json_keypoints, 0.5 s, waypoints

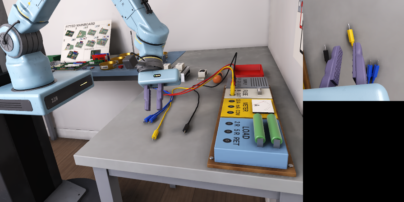R 597 -163 73, 9 -58 -81, -100 -7 -5, 19. Base. Camera 814 -680 296, -35 87 -35, 94 33 -12
{"arm": {"points": [586.8, -92.8, 169.8, 616.7, -161.2, 73.8, 577.5, -164.1, 71.7]}, "base": [0.0, 0.0, 0.000]}

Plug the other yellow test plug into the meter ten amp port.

{"arm": {"points": [596.4, -105.8, 105.3, 624.0, -181.3, 14.2, 585.5, -185.2, 14.0]}}
